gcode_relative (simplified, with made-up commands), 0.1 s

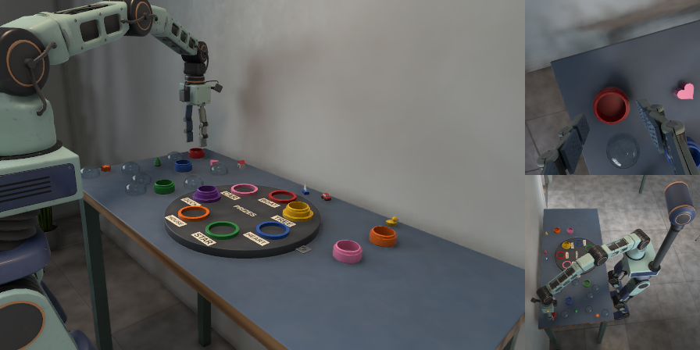R 637 330 65, 0 0 -100, -2 -100 0, 68. Base. Camera -142 -792 412, 66 67 -33, 72 -69 4

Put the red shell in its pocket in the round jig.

G91 G1 X1.0 Y0.3 Z-8.0
